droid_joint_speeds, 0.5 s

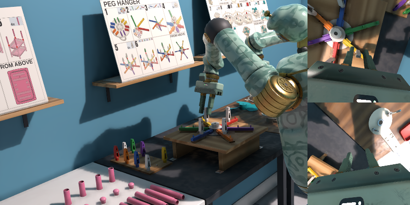R joints 146 55 -121 118 141 -100 119, 468 -263 190, 1 -1 -100, -54 -84 0, 40. L joints 149 -9 -139 85 162 -86 173, 524 56 157, 1 35 -94, 100 -1 1, 28. Torso joints 187. Base. Camera -442 1325 610, 68 -69 -24, -72 -69 -9

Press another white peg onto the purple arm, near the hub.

[0.00, 0.00, 0.00, 0.00, 0.00, 0.00, 0.00, 0.64, 0.11, 0.67, 0.07, 0.36, -0.30, -0.15, -0.04, 0.74, -0.001, 0.000, 0.000, 0.000]
